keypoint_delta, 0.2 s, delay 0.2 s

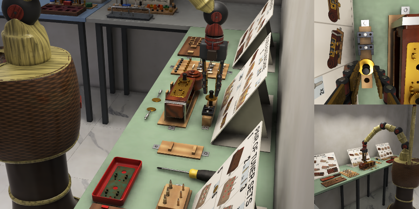R 195 675 1395, 0 100 0, -97 0 25, 28. Camera 779, 0 47 88, 100 0 0

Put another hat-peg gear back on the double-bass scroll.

R501500501473500506526500492
